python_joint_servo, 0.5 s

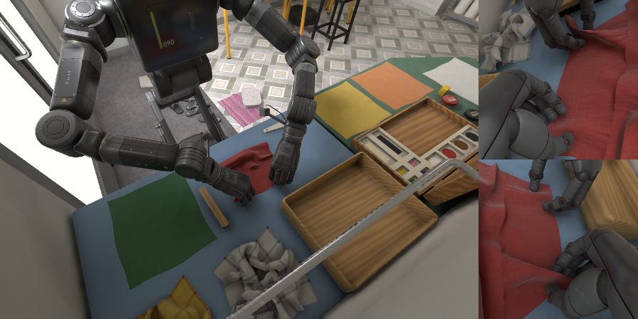R joints 70 33 -83 86 73 -45 -3, 536 -65 13, 1 1 -100, 57 82 1, 10, tips 16 38 122, 20 62 124, 4 65 124, -13 62 122, -28 64 110. L joints 57 31 -61 84 66 -57 -12, 544 79 15, 0 -1 -100, -58 82 0, 23, tips 15 -28 124, 21 -66 125, 4 -66 125, -12 -67 122, -28 -69 109. Torso joints 267. Base. Camera 824 -219 663, -50 28 -82, 52 85 -2
right.servo_j([1.217, 0.584, -1.441, 1.502, 1.270, -0.786, -0.060])
right.gripper.move(0.010)
right.move_thumb(0.016, 0.038, 0.122)
right.move_index(0.020, 0.062, 0.124)
right.move_middle(0.004, 0.065, 0.124)
right.move_ring(-0.013, 0.062, 0.122)
right.move_little(-0.028, 0.064, 0.110)
left.servo_j([0.996, 0.533, -1.070, 1.471, 1.149, -1.001, -0.209])
left.gripper.move(0.023)
left.move_thumb(0.015, -0.028, 0.124)
left.move_index(0.021, -0.066, 0.125)
left.move_middle(0.004, -0.066, 0.125)
left.move_ring(-0.012, -0.067, 0.122)
left.move_little(-0.028, -0.069, 0.109)
torso.move(0.267)
base.move(0.000, 0.000, 0.000)

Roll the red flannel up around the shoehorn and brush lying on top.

right.servo_j([1.218, 0.571, -1.441, 1.485, 1.274, -0.790, -0.065])
right.gripper.move(0.002)
right.move_thumb(0.017, 0.044, 0.121)
right.move_index(0.020, 0.057, 0.124)
right.move_middle(0.004, 0.061, 0.124)
right.move_ring(-0.013, 0.059, 0.122)
right.move_little(-0.028, 0.061, 0.109)
left.servo_j([0.998, 0.520, -1.073, 1.453, 1.146, -1.000, -0.213])
left.gripper.move(0.011)
left.move_thumb(0.016, -0.039, 0.121)
left.move_index(0.021, -0.060, 0.123)
left.move_middle(0.004, -0.063, 0.124)
left.move_ring(-0.012, -0.061, 0.122)
left.move_little(-0.028, -0.063, 0.109)
